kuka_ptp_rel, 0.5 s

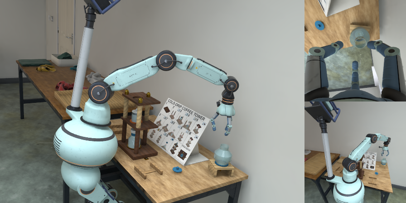R joints 37 45 58 6 70 8, 504 -380 250, -1 0 -100, 69 -72 -1, 66, tips 0 -41 147, 36 21 147, -36 21 147. Torso joints 248. Base. Camera -637 -1434 839, 52 80 -30, 85 -52 9

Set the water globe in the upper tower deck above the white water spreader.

PTP_REL {A1 0.34, A2 6.72, A3 -6.48, A4 0.00, A5 -0.17, A6 0.23}
GRIP(66.3)
